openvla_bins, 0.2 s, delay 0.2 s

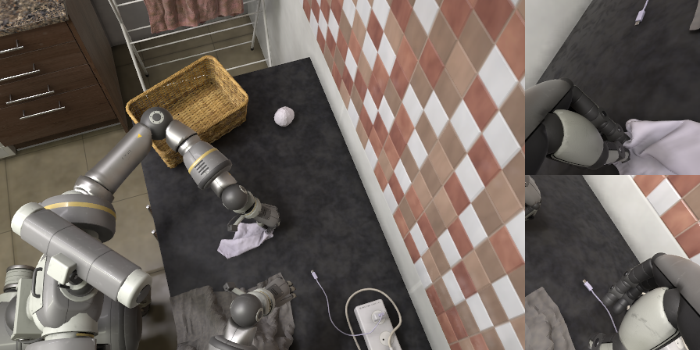R 34 312 1345, 2 42 91, 76 -60 26, 28, tips 12 19 104, 17 60 106, 3 60 105, -10 61 102, -23 62 92. L 18 165 1588, 2 42 91, -98 -17 10, 0, tips 11 -32 106, 18 -41 105, 4 -41 106, -11 -38 103, -23 -40 92. Camera 1529, -2 -42 -91

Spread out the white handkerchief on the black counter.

128 128 128 128 128 128 89 128 128 128 128 128 128 128 128 128 128 128 128 128 128 128 125 123 113 128 128 128 0 128 128 128 128 128 128 128 128 128 128 128 128 128 128 128
